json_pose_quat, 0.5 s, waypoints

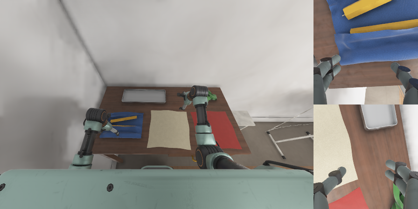R 591 -173 927, 37 15 -91, 92 -22 34, 79, tips 0 -49 146, 12 47 147, -12 47 147. L 376 337 865, -1 9 -100, -20 -98 -8, 102, tips 0 60 146, 12 -58 147, -12 -60 147. Base. Head 0 55. Camera 125 24 1561, 57 -1 -82, 0 -100 2
{"right": {"position": [0.591, -0.173, 0.927], "rotation": [0.062, 0.754, 0.623, 0.198], "gripper": 0.079, "thumb": [0.000, -0.049, 0.146], "index": [0.012, 0.047, 0.147], "middle": [-0.012, 0.047, 0.147]}, "left": {"position": [0.376, 0.337, 0.865], "rotation": [0.043, -0.994, 0.103, 0.011], "gripper": 0.102, "thumb": [0.000, 0.060, 0.146], "index": [0.012, -0.058, 0.147], "middle": [-0.012, -0.060, 0.147]}, "base": [0.000, 0.000, 0.000], "head": [0.001, 0.959]}

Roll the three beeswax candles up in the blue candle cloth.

{"right": {"gripper": 0.080, "index": [0.012, 0.048, 0.146], "middle": [-0.012, 0.048, 0.147]}, "left": {"position": [0.405, 0.326, 0.867], "rotation": [0.030, -0.972, 0.234, 0.020], "gripper": 0.070, "thumb": [0.000, 0.048, 0.146], "index": [0.012, -0.037, 0.146], "middle": [-0.012, -0.038, 0.147]}, "head": [0.002, 0.959]}
